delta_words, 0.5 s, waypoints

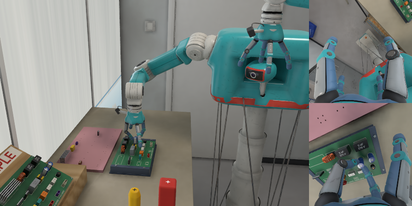R -75 594 1143, 1 100 0, 95 -1 30, 12, tips 0 -13 123, 89 0 114, 0 13 124, -89 0 114. L 349 208 905, 0 100 0, -98 0 19, 126, tips 0 73 123, 73 0 123, 0 -73 123, -73 0 123. Base. Camera 1512, 1 35 94, 100 -2 0

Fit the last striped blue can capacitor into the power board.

R right 1 down 5 near 1 tipright 2 close 12t500504498i500500500m500494498r500500500 L right 0 B500500500
